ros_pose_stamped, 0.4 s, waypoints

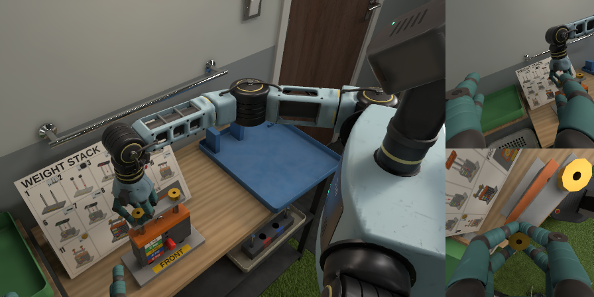R 531 44 218, 0 0 -100, -99 -15 0, 0, tips 19 -8 129, 19 6 130, -19 11 130, -19 -12 130. L 444 322 416, 77 -63 -7, -62 -72 -32, 112, tips 19 66 131, 19 -66 131, -19 -66 131, -19 66 131. Base. Camera 190 452 871, 24 -71 -66, -94 -34 3
right_pose: {position: {x: 0.5307, y: 0.0435, z: 0.2177}, orientation: {x: 0.758, y: -0.652, z: 0.002, w: 0.000}}
right_gripper: {position: 0.0000}
right_thumb: {thumb_x: 0.0194, thumb_y: -0.0077, thumb_z: 0.1293}
right_index: {index_x: 0.0186, index_y: 0.0056, index_z: 0.1298}
right_middle: {middle_x: -0.0186, middle_y: 0.0108, middle_z: 0.1302}
right_ring: {ring_x: -0.0186, ring_y: -0.0122, ring_z: 0.1301}
left_pose: {position: {x: 0.4435, y: 0.3222, z: 0.4163}, orientation: {x: 0.641, y: -0.353, z: 0.670, w: 0.123}}
left_gripper: {position: 0.1117}
left_thumb: {thumb_x: 0.0185, thumb_y: 0.0661, thumb_z: 0.1310}
left_index: {index_x: 0.0186, index_y: -0.0661, index_z: 0.1310}
left_middle: {middle_x: -0.0186, middle_y: -0.0661, middle_z: 0.1310}
left_ring: {ring_x: -0.0186, ring_y: 0.0662, ring_z: 0.1310}
base: {forward: 0.0000, left: 0.0000, turn_left: 0.000}

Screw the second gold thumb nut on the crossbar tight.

right_pose: {position: {x: 0.5311, y: 0.0442, z: 0.2191}, orientation: {x: 0.348, y: -0.938, z: 0.001, w: 0.002}}
right_thumb: {thumb_x: 0.0189, thumb_y: -0.0002, thumb_z: 0.1261}
right_index: {index_x: 0.0186, index_y: -0.0105, index_z: 0.1204}
right_middle: {middle_x: -0.0186, middle_y: -0.0065, middle_z: 0.1214}
right_ring: {ring_x: -0.0186, ring_y: 0.0052, ring_z: 0.1220}
left_pose: {position: {x: 0.4437, y: 0.3218, z: 0.4163}, orientation: {x: 0.641, y: -0.355, z: 0.669, w: 0.124}}
base: {forward: 0.0005, left: -0.0007, turn_left: 0.001}
